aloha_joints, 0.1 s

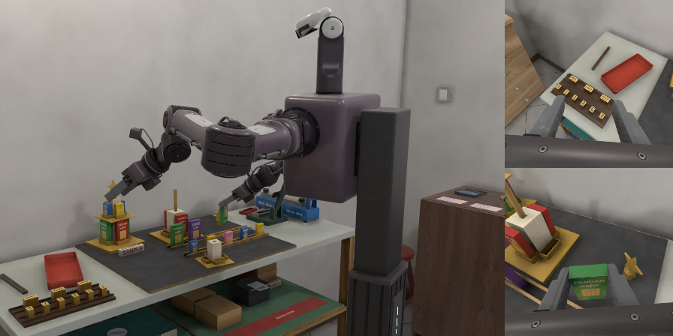R joints 83 69 -121 103 3 -20 -89, 598 -289 125, 79 20 -57, 24 -97 0, 44. L joints 84 104 -75 141 -62 -33 -46, 451 395 325, 74 23 -63, 27 -96 -4, 60. Torso joints 785. Base. Camera -529 1318 653, 52 -83 -19, -85 -53 1
[1.466, 1.808, -1.317, 2.453, -1.078, -0.574, -0.804, 0.54, 1.444, 1.199, -2.118, 1.795, 0.060, -0.354, -1.555, 0.40, 0.785, 0.000, 0.000, 0.000]

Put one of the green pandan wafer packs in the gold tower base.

[1.391, 1.571, -1.351, 2.364, -1.158, -0.751, -0.624, 0.54, 1.459, 1.160, -2.111, 1.708, 0.034, -0.169, -1.613, 0.39, 0.785, 0.000, 0.000, 0.000]
